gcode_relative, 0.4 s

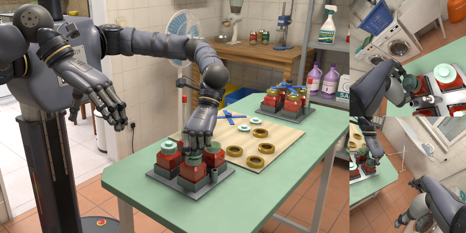R 490 -225 287, 1 0 -100, 94 34 0, 96, tips 15 -12 123, 21 106 124, 4 106 125, -13 107 122, -28 104 102. L 573 29 112, 0 0 -100, -13 99 0, 10, tips 18 -29 107, 18 -63 108, 6 -45 63, -10 -42 56, -22 -42 51. Base. Camera 990 -634 557, -54 74 -39, 81 59 -1

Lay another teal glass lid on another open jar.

T2 G91 G1 X-1.1 Y0.8 Z-8.1 A0.0 B0.0 C0.0 S0.0
